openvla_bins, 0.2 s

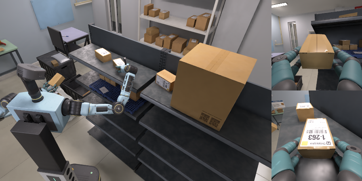R -122 -200 1461, -42 -21 88, 89 -29 35, 71, tips 18 -44 131, 19 44 131, -19 44 131, -19 -44 131. L -805 -55 1635, 53 -70 48, 85 40 -35, 72, tips 19 44 131, 19 -44 131, -19 -44 131, -19 44 131. Base. Camera 1161, 1 -76 -65

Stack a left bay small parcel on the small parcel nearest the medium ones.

127 121 119 128 128 128 129 128 128 128 128 128 128 128 128 128 128 128 128 129 129 127 132 122 138 129 128 128 128 128 128 128 128 128 128 128 128 128 128 128 128
